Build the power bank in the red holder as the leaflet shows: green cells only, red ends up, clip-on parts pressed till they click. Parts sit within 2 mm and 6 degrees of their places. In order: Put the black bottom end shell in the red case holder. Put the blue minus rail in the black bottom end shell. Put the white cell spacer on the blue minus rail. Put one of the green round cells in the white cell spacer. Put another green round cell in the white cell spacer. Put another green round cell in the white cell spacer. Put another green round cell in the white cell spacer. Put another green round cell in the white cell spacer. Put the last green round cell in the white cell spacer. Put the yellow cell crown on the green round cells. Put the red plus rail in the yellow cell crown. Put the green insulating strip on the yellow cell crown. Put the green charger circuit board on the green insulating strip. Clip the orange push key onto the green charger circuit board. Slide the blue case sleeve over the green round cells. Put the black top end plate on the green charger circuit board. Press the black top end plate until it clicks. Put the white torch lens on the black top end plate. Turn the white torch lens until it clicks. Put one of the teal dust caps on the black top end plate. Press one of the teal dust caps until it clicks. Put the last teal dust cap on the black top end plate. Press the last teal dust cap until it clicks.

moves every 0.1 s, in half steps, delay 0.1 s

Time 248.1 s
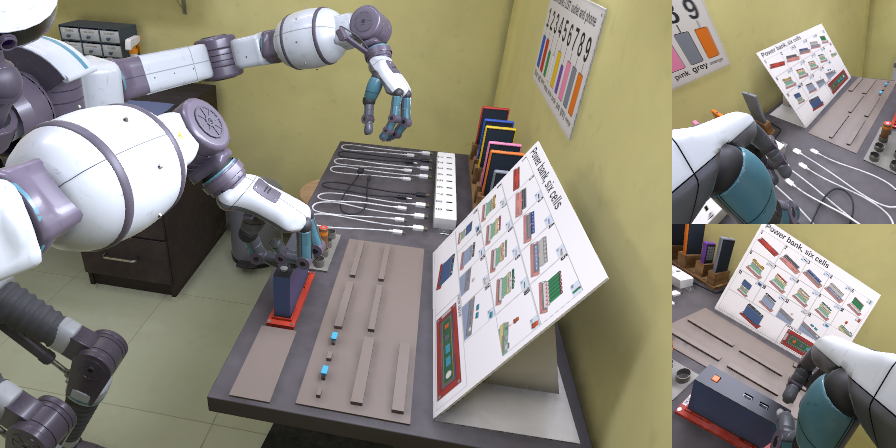C530 R482622419505600503598495480004t524541633i527575636m509554593e407561316 L527607540478595478427499569031t521468653i530417655m506417654e422585613

hold
hold
hold
Rt500504500i500496500
Rt500505500i500495500
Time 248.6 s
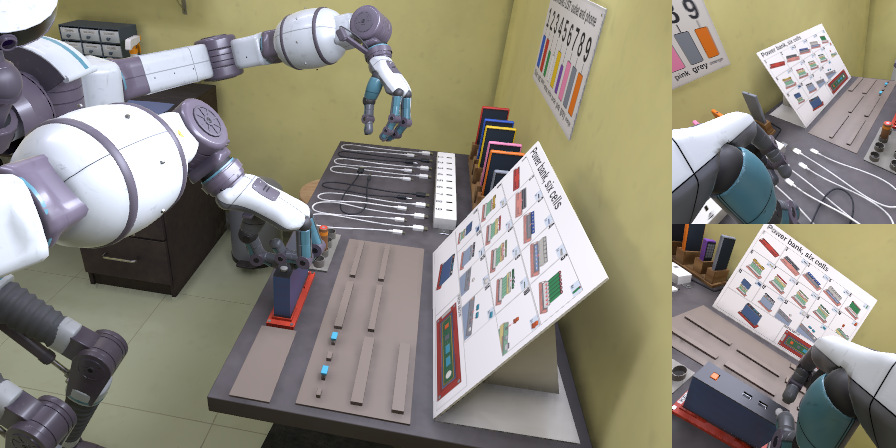C530 R482622419507600499598493480004t524541633i527575636m509554593e409560318 L527607540478595478427499569031t521468653i530417655m506417654e422585613

Ri501495500
Rt500504500i501494500
Rt500503500i501495500
Rt500504500i500496500
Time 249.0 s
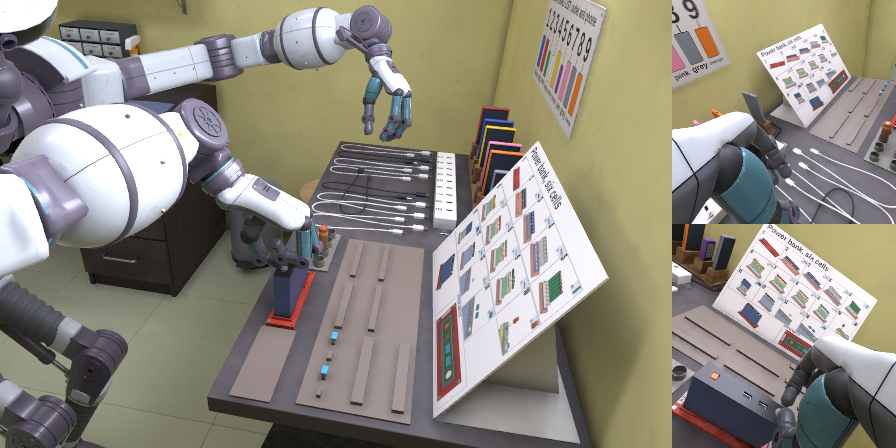C530 R482622419507600499598493480000t524546633i528569636m509554593e409560318 L527607540478595478427499569031t521468653i530417655m506417654e422585613

R500504500t500504500
R500510500t500500499i500498499
R500516500t500502498i500497498m500500498
R498518501i501496498m500500496
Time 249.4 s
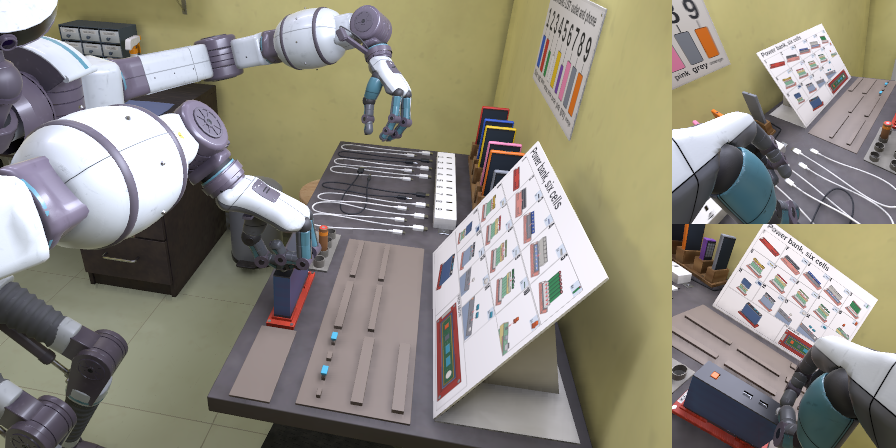C530 R482623419507600499598493480000t524549633i528566636m509554593e409561318 L527607540478595478427499569031t521468653i530417655m506417654e422585613

R498520501
Rm500500496
R498514501
R498504501m500501498e501496502 L503502500
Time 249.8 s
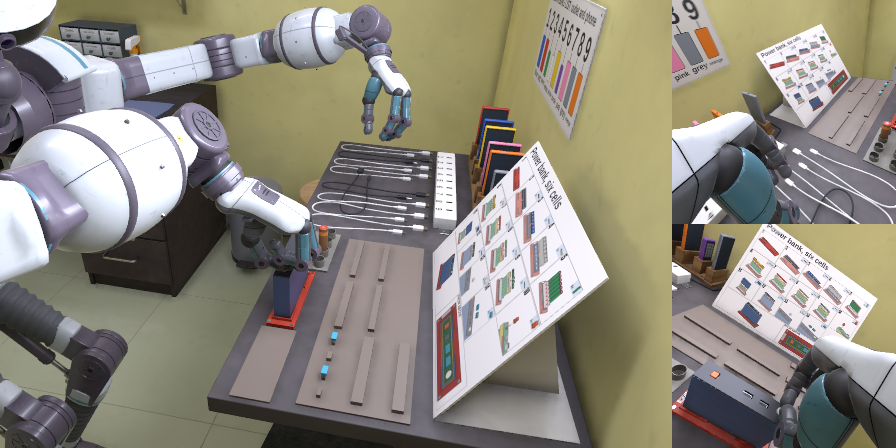C530 R482623419508600499598492480000t524549632i528566635m509554588e409562317 L527607540478595478427499569031t521468653i530417655m506417654e422585613

R498494501e498488501
R500486500m500500499
R500484500
Ri500498499
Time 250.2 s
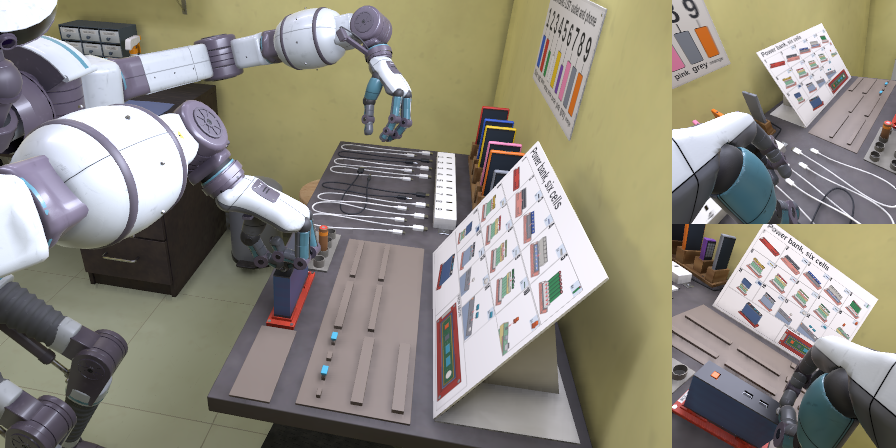C530 R482622419507600499598493480000t524549633i528565635m509555586e408560318 L527608540478595478427499569031t521468653i530417655m506417654e422585613

hold
hold
hold
Rt500499500i500502500m500500502
Rt500494500i499508500m500500503
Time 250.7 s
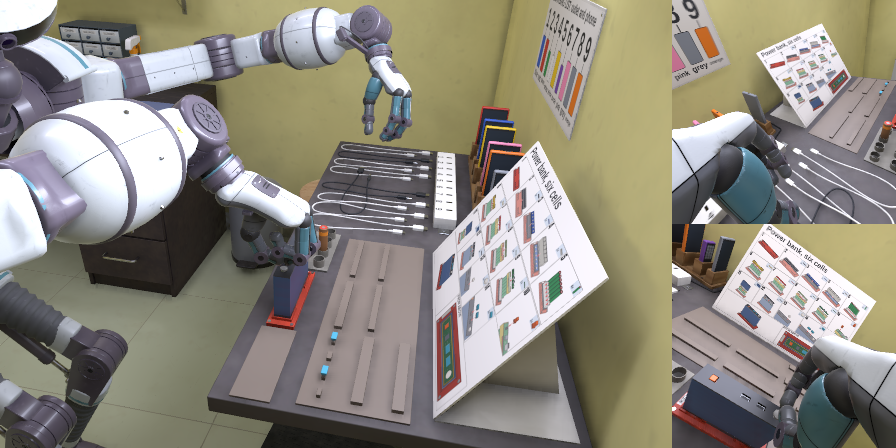C530 R482621419507600499598493480000t524549633i528565635m509554586e408559318 L527607540478595478427499569031t521468653i530417655m506417654e422585613

Rt500491501i498511500
Ri499509500m500500503
Rt500496500m500500503
Ri500502500m500500504
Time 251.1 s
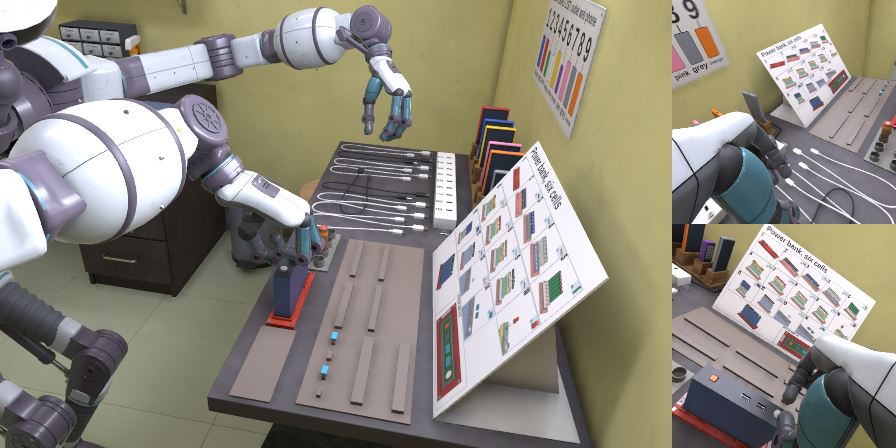C530 R482621419507600499598493480004t524541633i526575635m509554589e408559318 L527607540478595478427499569031t521468653i530417655m506417654e422585613

hold
hold
hold
R500502500504500502500
R501504502508500504500
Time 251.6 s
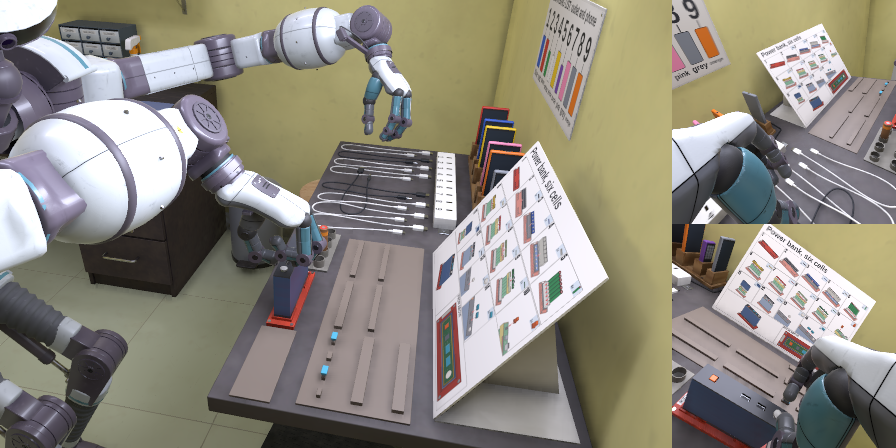C530 R482621419507600499598493480006t524539633i526577635m509554593e408559318 L527607540478595478427499569031t521468653i530417655m506417654e422585613

R501504502509502503500
R501504502509502503500
R500512500507500503500
R500518500504500502500
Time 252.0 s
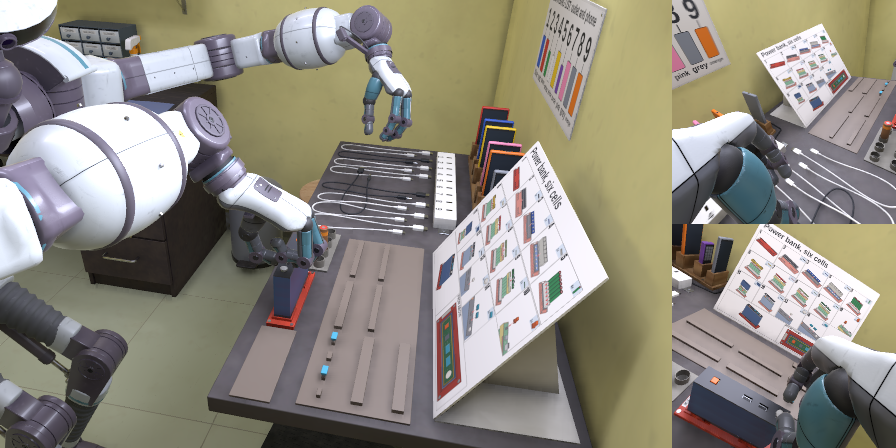C530 R482621419504600505598497479006t524539633i526577635m509554593e407561316 L527607540478595478427499569031t521468653i530417655m506417654e422585613

hold
hold
R498500501
Rt500504500i500496500
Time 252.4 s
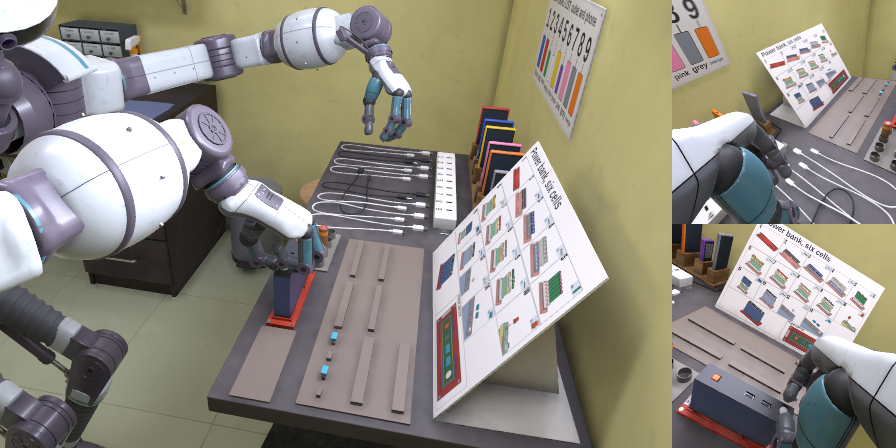C530 R482624419503600506598498479006t524539633i526577635m509554593e407563316 L527607540478595478427499569031t521468653i530417655m506417654e422585613

Rt500506500i500495500
Ri500495500
Rt500503500i500495500
Rt500498500i500495500
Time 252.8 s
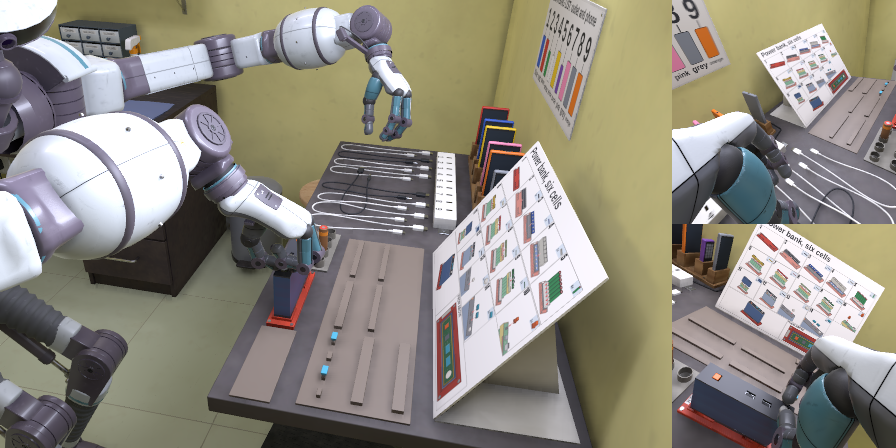C530 R482624419503600506598498479000t524544633i527573636m509554593e407563316 L527607540478595478427499569031t521468653i530417655m506417654e422585613

Rt500497500i500495500
Rt500501499i500499499
Rt501504499i501498498m500500497
Rm500499496
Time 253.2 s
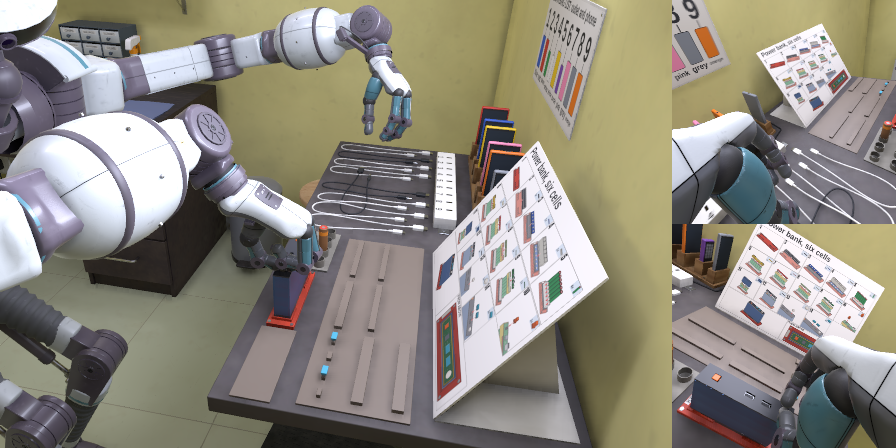C530 R482624419503600506598498479000t524542633i527568636m509554593e407563316 L527607540478595478427499569031t521468653i530417655m506417654e422585613

Rt501505498i501496498m500500496
Ri501495498m500500496
Rm500500496
Rt500505498m500500496
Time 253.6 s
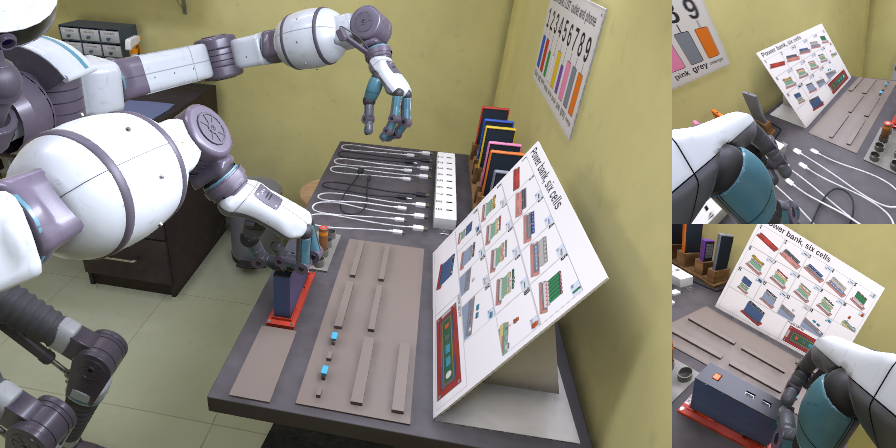C530 R482624419503600506598498479000t524544633i528569636m509554588e407563316 L527607540478595478427499569031t521468653i530417655m506417654e422585613

R501494502
R501484502i500495497m500500496
R500484500
R499500498500498500500t501505498m500500496e494496495
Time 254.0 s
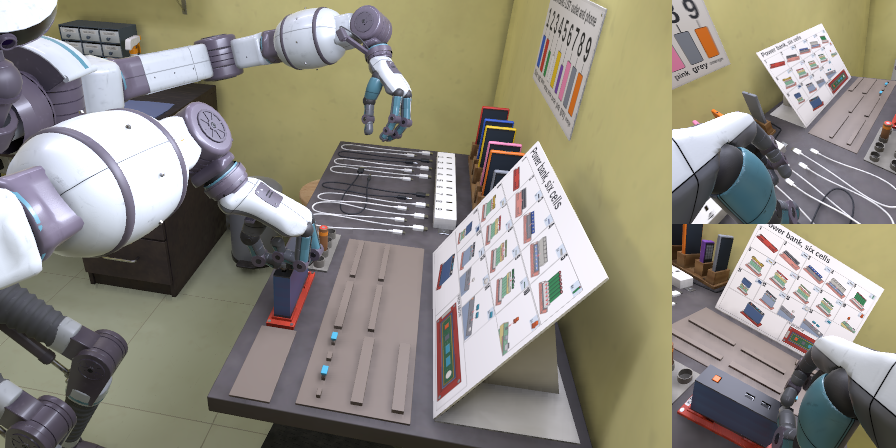C530 R482622420503600506598498479000t524544633i528569636m509554583e407563316 L527607540478595478427499569031t521468653i530417655m506417654e422585613

R499510498e497498500
R500508500500498500500m500501498
hold
hold
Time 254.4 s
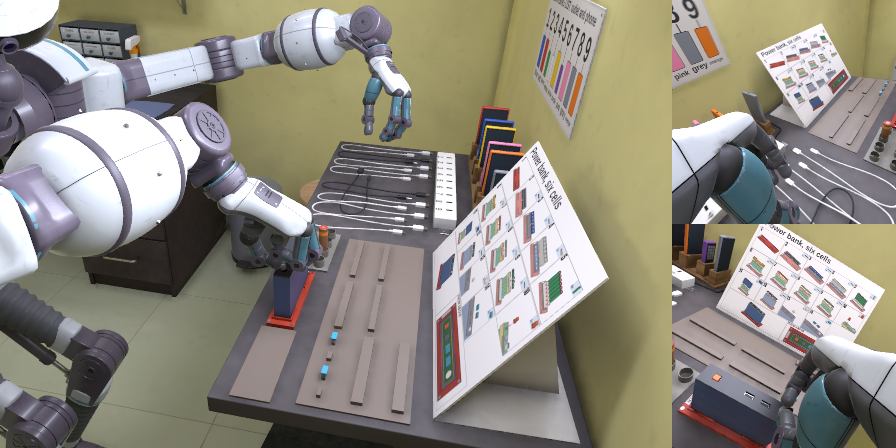C530 R482623419503600506598498480000t524543633i527569636m509554579e406562315 L527608540478595478427499569031t521468653i530417655m506417654e422586613

hold
hold
R502500499500498500500
R502500499502494499500
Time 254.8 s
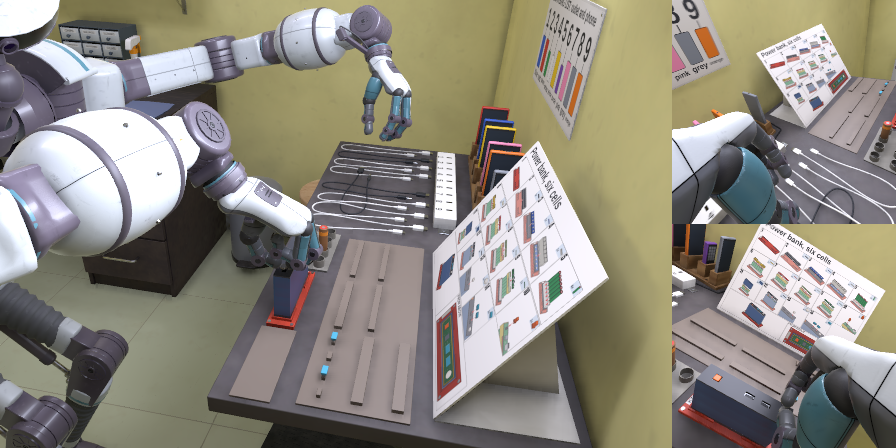C530 R482623420503600506598498480000t524543633i527569636m509555579e406562315 L527607540478595478427499569031t521468653i530417655m506417654e422586613

R500500500502492499500
R500500500500492500500
R500500500500492500500
R500502500501492502500
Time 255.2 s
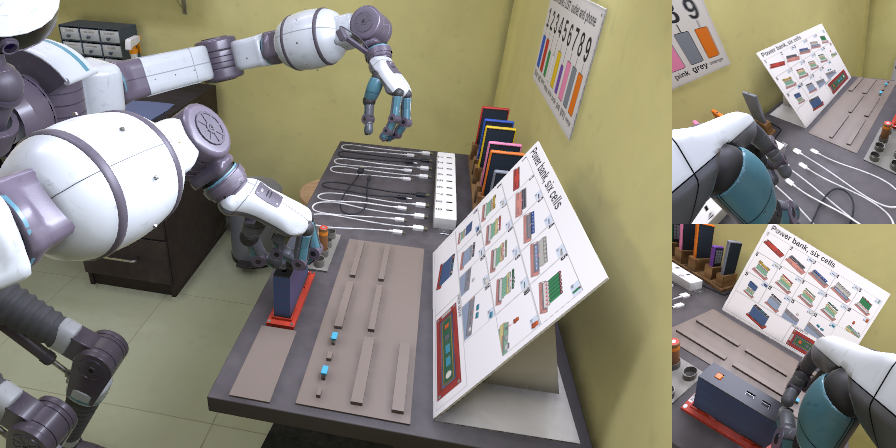C530 R482623419504600507599498485000t524543633i527569636m509555579e405563314 L527607540478595478427499569031t521468653i530417655m506417654e422586613

R500502500503492500500
R500500500502494499500
R500500500500492500500
R501500502500492500500
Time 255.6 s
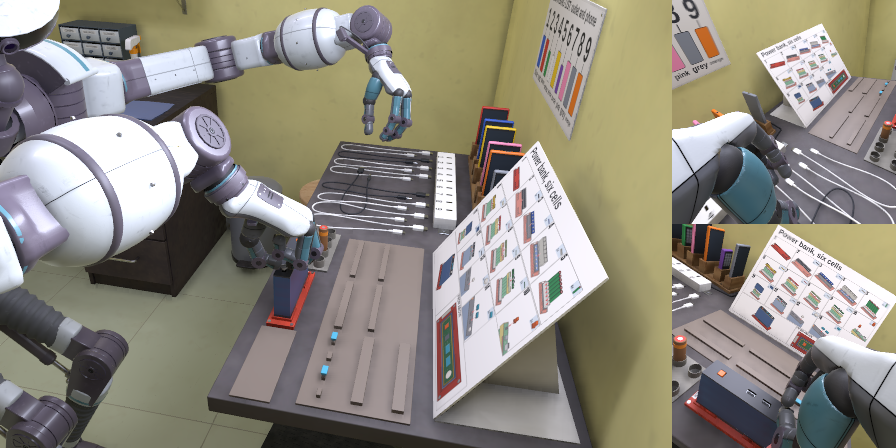C530 R482623419503600508600498490000t524543633i527569636m509555579e404564313 L527607540478595478427499569031t521468653i530417655m506417654e422586613

R502500499500492500500
R502500499502494499500
R500500500503494500500
R500502500501492502500
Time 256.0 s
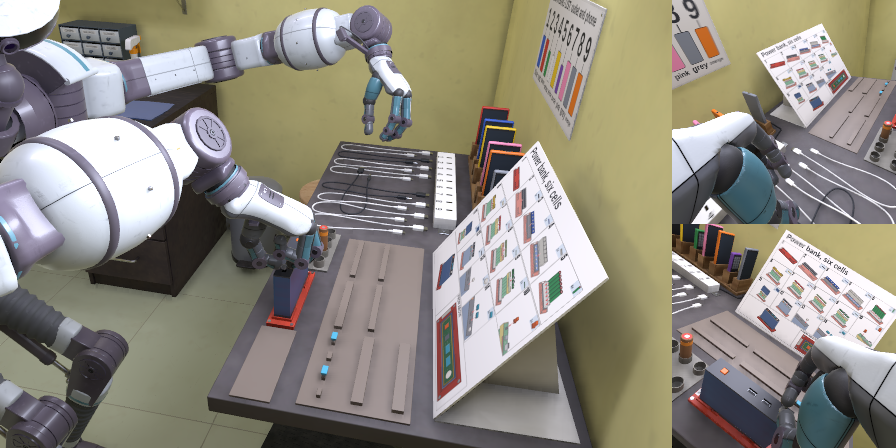C530 R483623420503600508600498496000t524543633i527569636m509555579e403565312 L527607540478595478427499569031t521468653i530417655m506417654e422586613

R500502500500492500500
R500500500500492500500
R500500500500492500500
R500500500500492500500
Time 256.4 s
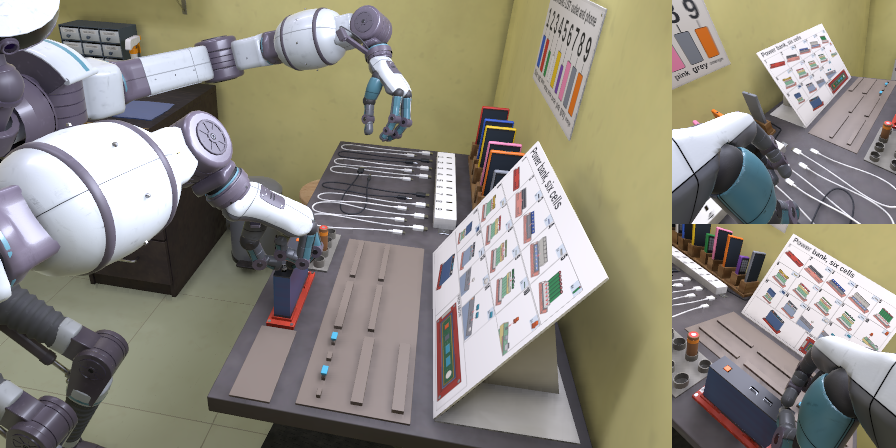C530 R482623420502600508600498502000t524543633i527569636m509555579e401566311 L527607540478595478427499569031t521468653i530417655m506417654e422586613

R500500500502492499500
R502500499502494499500
R502500499501494502500e495498496
R500500500501492502500e496494498 Le498500501
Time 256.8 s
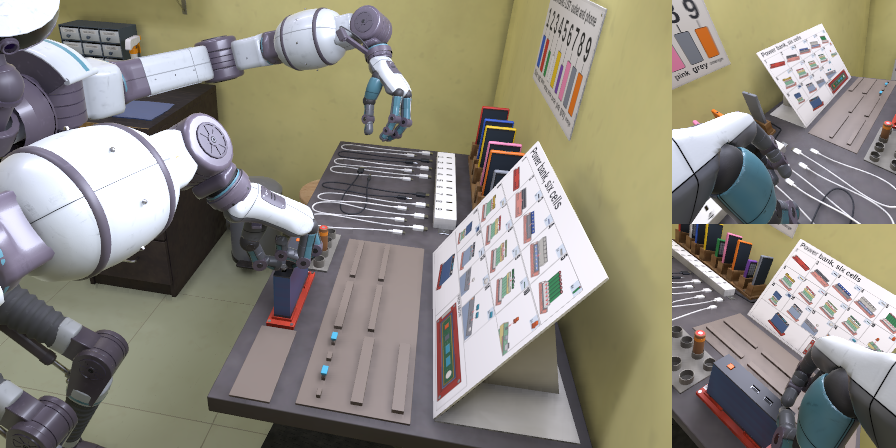C530 R482623420502600509600498507000t524543633i527569636m509555579e400567310 L527607540478595478427499569031t521468653i530417655m506417654e422586613

R500500500500492500500
R500504500500492500500
R503496500502492499500t500506497i501495498m500501500
R500500500502492499500
